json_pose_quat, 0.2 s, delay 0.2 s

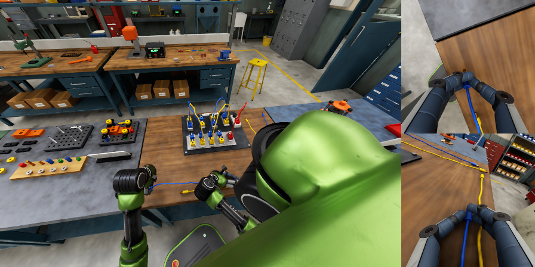R 212 -384 17, -42 -79 -43, -89 27 38, 6, tips 0 -13 145, 12 7 147, -12 14 148. L 428 -1 82, 8 14 -99, 59 -80 -6, 0, tips 0 8 145, 12 1 143, -12 -14 147. Base. Head -38 48. Camera 93 -48 732, 52 -41 -75, -61 -79 0
{"right": {"position": [0.212, -0.384, 0.017], "rotation": [0.504, 0.580, -0.617, 0.170], "gripper": 0.006, "thumb": [0.000, -0.013, 0.145], "index": [0.012, 0.007, 0.147], "middle": [-0.012, 0.014, 0.148]}, "left": {"position": [0.428, -0.001, 0.082], "rotation": [0.053, -0.947, -0.310, -0.059], "gripper": 0.000, "thumb": [0.000, 0.008, 0.145], "index": [0.012, 0.001, 0.143], "middle": [-0.012, -0.014, 0.147]}, "base": [0.000, 0.000, 0.000], "head": [-0.659, 0.845]}

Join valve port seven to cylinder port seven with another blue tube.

{"right": {"position": [0.211, -0.385, 0.027], "rotation": [0.504, 0.581, -0.617, 0.167], "gripper": 0.000, "thumb": [0.000, 0.016, 0.128], "index": [0.012, -0.014, 0.135], "middle": [-0.012, -0.015, 0.132]}, "left": {"thumb": [0.000, -0.001, 0.141], "index": [0.012, 0.004, 0.141], "middle": [-0.012, 0.004, 0.139]}, "head": [-0.657, 0.845]}
